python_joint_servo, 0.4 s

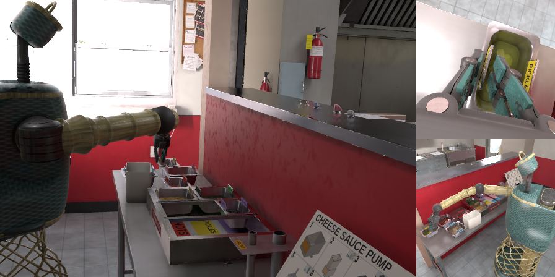R joints 94 -18 76 53 106 53 -9, 785 504 97, 12 45 -88, 97 -24 0, 21. Torso joints 579. Camera -185 -1732 630, 48 86 -17, 87 -48 4
arm.servo_j([1.643, -0.306, 1.331, 0.923, 1.854, 0.922, -0.149])
arm.gripper.move(0.021)
torso.move(0.579)

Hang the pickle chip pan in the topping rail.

arm.servo_j([1.639, -0.307, 1.329, 0.922, 1.853, 0.919, -0.151])
arm.gripper.move(0.000)
